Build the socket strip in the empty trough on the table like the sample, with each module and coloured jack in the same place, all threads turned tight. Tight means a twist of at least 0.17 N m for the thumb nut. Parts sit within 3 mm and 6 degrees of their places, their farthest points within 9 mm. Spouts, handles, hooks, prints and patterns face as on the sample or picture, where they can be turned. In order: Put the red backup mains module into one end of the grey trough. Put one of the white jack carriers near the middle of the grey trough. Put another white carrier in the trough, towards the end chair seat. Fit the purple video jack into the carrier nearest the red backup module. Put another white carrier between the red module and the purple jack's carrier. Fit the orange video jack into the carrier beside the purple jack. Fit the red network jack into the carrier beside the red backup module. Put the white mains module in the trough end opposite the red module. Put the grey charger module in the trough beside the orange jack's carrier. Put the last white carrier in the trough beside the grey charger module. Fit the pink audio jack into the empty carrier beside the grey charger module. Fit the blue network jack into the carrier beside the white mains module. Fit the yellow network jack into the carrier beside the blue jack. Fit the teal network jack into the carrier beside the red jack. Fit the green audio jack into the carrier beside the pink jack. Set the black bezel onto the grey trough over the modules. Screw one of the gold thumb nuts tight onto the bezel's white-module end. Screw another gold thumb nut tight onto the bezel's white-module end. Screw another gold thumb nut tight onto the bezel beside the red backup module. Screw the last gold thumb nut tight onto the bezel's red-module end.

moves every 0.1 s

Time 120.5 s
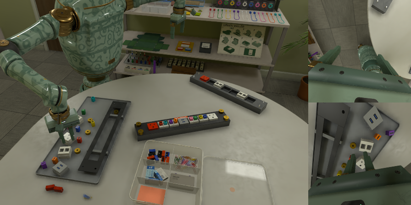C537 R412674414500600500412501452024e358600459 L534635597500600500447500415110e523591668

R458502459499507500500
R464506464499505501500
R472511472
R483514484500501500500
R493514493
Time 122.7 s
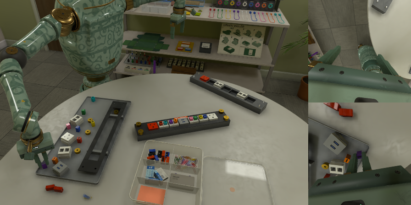C537 R395685396500600500411500454014e365605457 L534635597500600500447500415110e523591668

hold
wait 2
R500489500
R500477500
R499465500
R500460500
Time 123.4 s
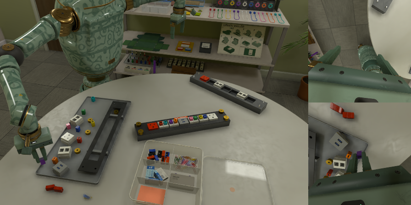C537 R395676396500600500411500454014e362602457 L534635597500600500447500415110e523591668

R500466500
R500478500
R499489500
hold
hold
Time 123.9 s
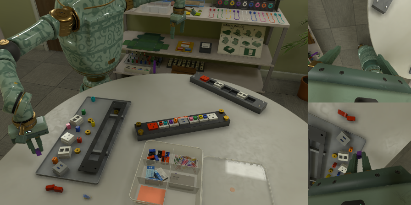C537 R395666396500600500411500454014e360599458 L534635597500600500447500415110e523591668

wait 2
B500500501
B503503508
B507509522
B511516537
B515522550
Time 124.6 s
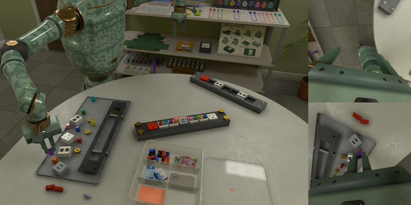C537 R411666397501600500414501448014e372599457 L537635606500600500452500412110e523591677

B518527561
B520530568
B521531571
B521531571
B520529566
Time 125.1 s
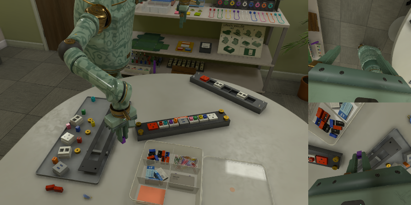C537 R477666414500600500430500429014e424599463 L547635648500600500475500403110e515591713

B517526559
B514521547
B510515534
B506508518
hold
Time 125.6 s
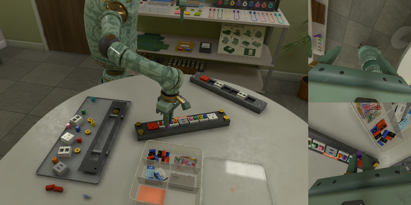C537 R515666434500600500442500419014e455599473 L548635676500600500491500400110e506591735

hold
hold
hold
hold
R506500508
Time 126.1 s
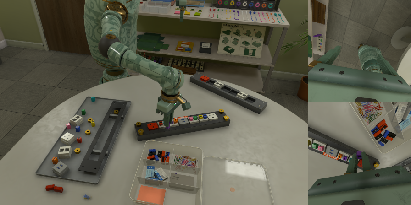C537 R515666433500600500442500419014e455599473 L548635676500600500491500400110e506591734

R513500518500501500500
R522500531
R530500541500502500500
R535500548
R537500550500502500500
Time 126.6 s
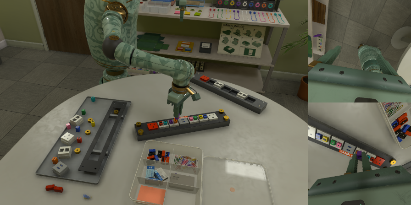C537 R527666451500600500440500420014e459601474 L547635675500600500491500400110e506591734

R538500551500503500500
R538500551
R537500551500502499500
R537501551500503499500
R537501551
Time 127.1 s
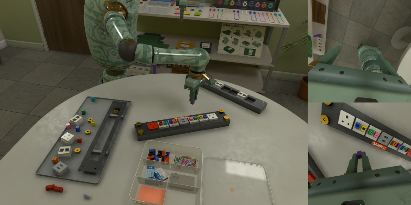C537 R548666478500600500436500423014e475606478 L547635675500600500491500400110e506591734

R537500550501502500500
R537500550501503500500
R537500550500502500500
R537500550499502500500
R538500550500502499500
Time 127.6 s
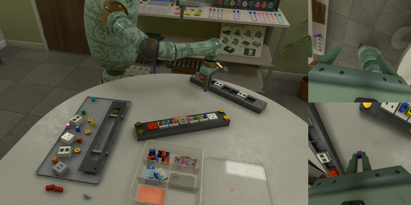C537 R568667506499600500433499426014e497609491 L548635675500600500491500400110e506591734

R538500551500502499500
R536500549500502499500
R533501544500502499500
R527504537
R518507524
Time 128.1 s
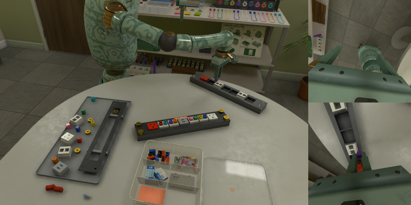C537 R586668531499600500430500428014e516610514 L548635675500600500491500400110e506591734

R510509512
R503507504
hold
hold
hold
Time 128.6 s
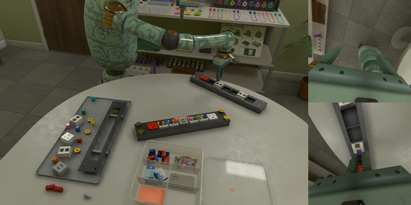C537 R589671534500600500430500428014e518611519 L548635675500600500491500400110e506591734

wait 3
R500503502
R501507503499500500500
R501509502
R500507501
R499506501
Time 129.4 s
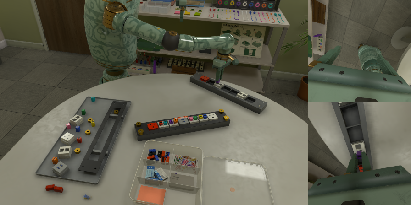C537 R589674535500600499430499428014e518612521 L548635675500600500491500400110e506591734

R499505501
R499506500
R499508500
R499509499
R499510499
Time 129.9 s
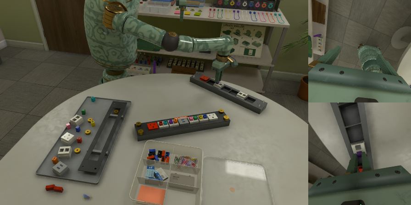C537 R589677535500600499430500428014e518614521 L547635676500600500491500400110e506591734

R499509499
hold
hold
hold
R499508500
R499511500
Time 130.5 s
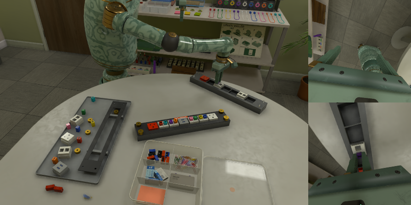C537 R589678535500600499430500428014e518615522 L547635676500600500491500400110e506591734

R499512500
hold
R499508499
R499504499
R499503500
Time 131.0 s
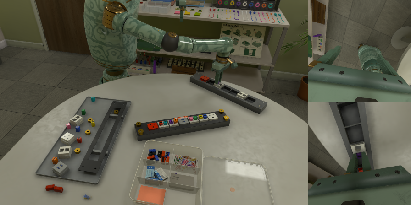C537 R589678535500600499430500428014e518615522 L547635676500600500491500400110e506592734

R499502500
hold
hold
R500500500500500500500
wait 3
R500500500500500500510
R500500500500500500508
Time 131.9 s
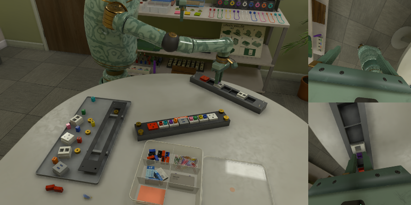C537 R589678535500600500430500428024e518615522 L547635675500600500491500400110e506591734

hold
hold
R499496500
R499489500
R499483500
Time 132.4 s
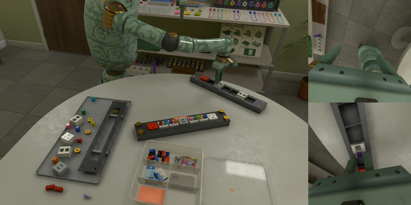C537 R589676535500600500430500428022e518614521 L548635675500600500491500400110e506591734

R499482499
R499485500501500501500
R500492500
R500497500500500500500
hold
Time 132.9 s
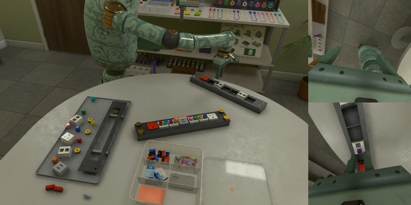C537 R589670535500600500430500428022e518610520 L548635675500600500491500400110e506591734

hold
B500499497
B500494485
B501489471
B501487465
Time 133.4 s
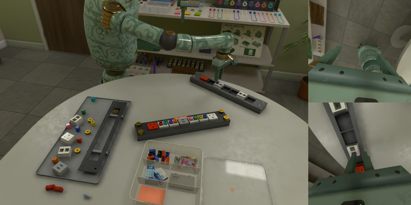C537 R585670526500600500427500431022e514610514 L550635669500600500487500401110e511591729

B500489473
hold
hold
R500499503
hold
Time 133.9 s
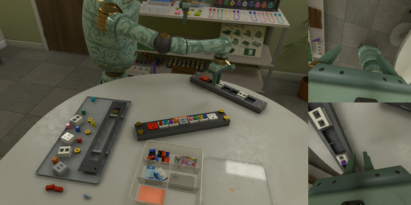C537 R581670517500600500424500435022e509611507 L552635660500600500482500402110e516591722

hold
hold
hold
hold
hold
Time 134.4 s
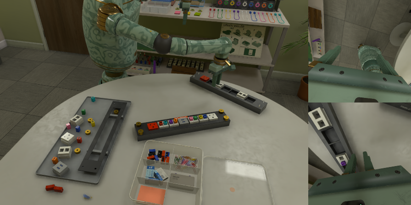C537 R581671516500600500424500435022e509611507 L552635660500600500482500402110e516591722

R491500495500499500500
R480500489500498500524
R467500480500497500500
R457500474500496500500
R450501470501493500500
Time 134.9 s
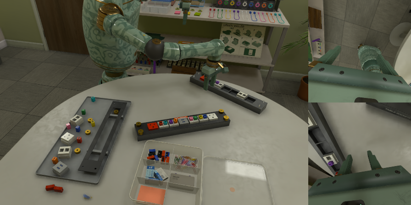C537 R568671508500600499427500432046e498612492 L552635660500600500482500402110e516591722

R447501468501492500500
R445501467500491501500
R445500468500491501500
R446500468501490501500
R446501467501490501500
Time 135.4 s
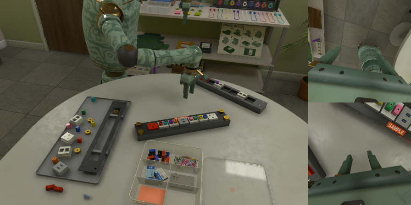C537 R540671491500600500439500420046e470609473 L552635660500600500482500402110e516591722

R446501467501491501500
R446500468500491501500
R447500468500490500500
R447501468500490500500
R447501468500491501500
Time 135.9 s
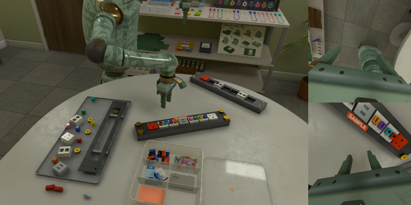C537 R511672473500600500455500411046e441600466 L552635660500600500482500402110e516591722

R446501468500491501500
R446501468501491500500
R447500468501491500500
R447500468500491501500
R447500468500490500500e469483512
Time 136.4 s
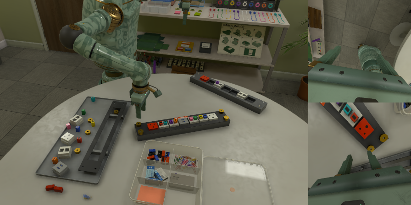C537 R483673456500600500471500404046e419587470 L552635660500600500482500402110e516591722

R447501469500491500500
R447501468500491500500
R447501468500491500500
R447501468500490500500
R447500468500490501500e484499509
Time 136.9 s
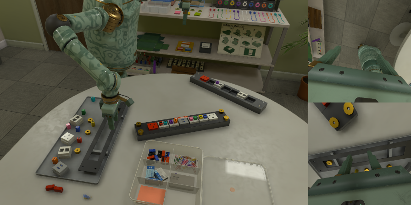C537 R454674438501600500488500401046e406580477 L552635660500600500482500402110e516591722

R447500468500490501500e487502507
R447501468500491500500e491503505
R446501467499491500500e494506502
R447501468499492500500e497510499
R448502469500494500500e502514496
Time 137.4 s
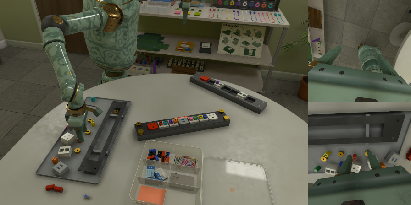C537 R425674421501600500504500400046e401583479 L552635660500600500482500402110e516591722

R455506473500496501500e506518494
R464511478500497501500
R479514486
R492514494
R498509499
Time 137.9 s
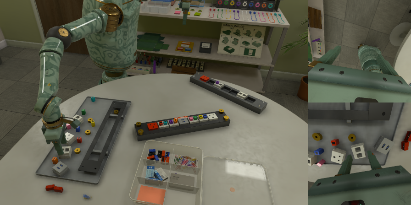C537 R410680411500600501508501400046e406593475 L552635660500600500482500402110e516591722

hold
hold
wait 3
R500500501
hold
hold
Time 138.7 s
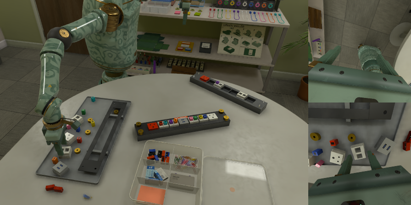C537 R410681411500600500508500400046e406593475 L552635660500600500482500402110e516591722

R500500500
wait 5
R502501501
R504503502499499500500
R503508502
R501510501
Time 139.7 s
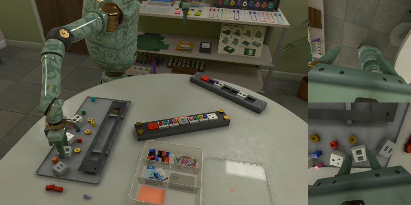C537 R411683412500600499509499400046e406593475 L552635660500600500482500402110e516591722

R500507500
hold
hold
R499500500500500500480
hold
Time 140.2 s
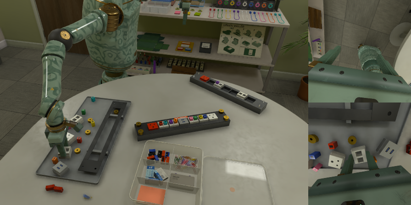C537 R411685412500600499509499400036e406594475 L552635660500600500482500402110e516591722

R500500500
hold
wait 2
R500490500
R501478501
R507465505500501500500
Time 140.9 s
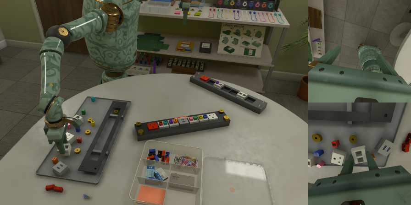C537 R411679412500600499509499400036e405591476 L552635660500600500482500402110e516591722

R517458510
R533466518500502499500e489472511
R546480526500503499500e493479508
R553492531501505500500e498485505
R554498532501507500500
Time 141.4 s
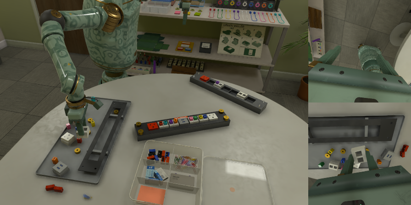C537 R432666424499600499503499400036e401578480 L552635660500600500482500402110e516591722

R555500533500508499500
R555500534500508499500
R553500534501508499500
R553500534501508500500e514506491
R552500534500508500500e514510490
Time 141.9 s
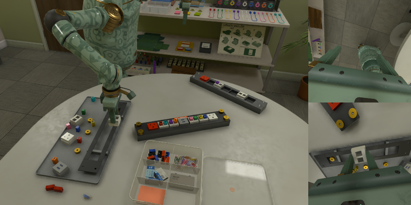C537 R461666442500600500488499401036e406577477 L552635660500600500482500402110e516591722

R552500534500508499500
R552499535500508499500
R551500536500509500500
R551500536500509500500
R551500535500508499500
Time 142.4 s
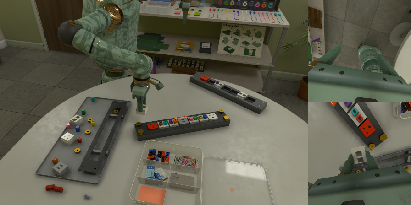C537 R489666461500600499472499404036e420585470 L552635660500600500482500402110e516591722

R550500536500508499500
R550500537500508500500
R550499538500508500500
R550499538500508499500
R549499538500508499500e552529504
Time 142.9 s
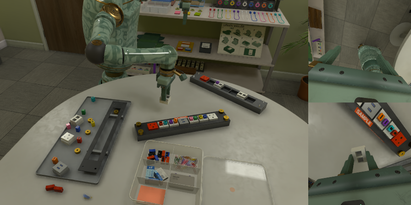C537 R516666482500600500458500409036e443602467 L552635660500600500482500402110e516591722

R549500539500509499500e554524508
R549500540500508499500
R548499540500508500500
R548499540500508500500
R547499540500508499500
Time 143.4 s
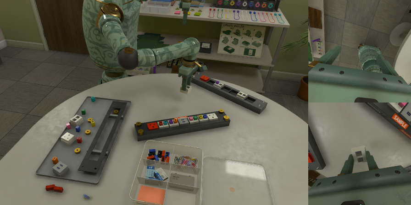C537 R543666503499600500444500417036e473613475 L552635660500600500482500402110e516591722

R547500540500508499500
R547500541500508499500
R546500542500508499500
R546499543500507499500e544495541
R546499542500506499500e542491546
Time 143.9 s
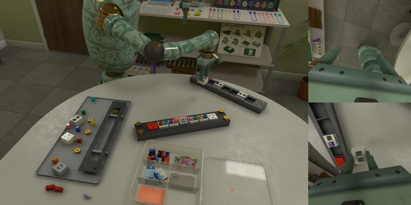C537 R568666526499600500433500426036e499614494 L552635660500600500482500402110e516591722

R544500541500504499500e538489550
R538505537500503499500e531492550
R531510529
R519514517
R508515506
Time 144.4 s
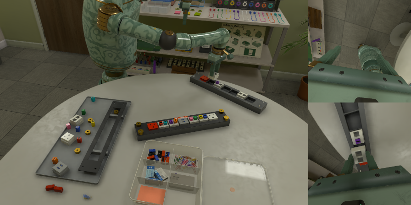C537 R584670542499600500430499429036e515611520 L552635660500600500482500402110e516591722

R501510500
hold
R499500499500500499500
hold
hold
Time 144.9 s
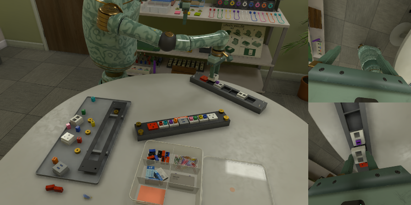C537 R584672542501600500430500429036e514613520 L552635660500600500482500402110e516591722

hold
hold
hold
R499499499
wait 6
R497504501
R495509501
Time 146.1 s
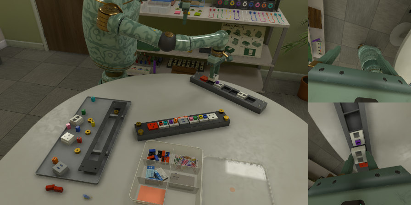C537 R584672541501600500430500429036e514613519 L552635660500600500482500402110e516591722

R496510500500500501500
R498509500
R499510500
R500511500
R500511500
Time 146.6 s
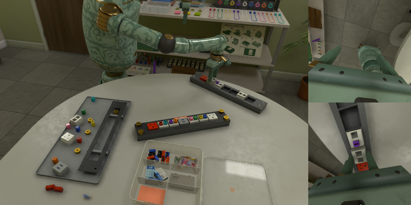C537 R582678541499600500430500429036e514616520 L552635660500600500482500402110e516591722

R499513500
R500516500
R500517500
R499515500
hold
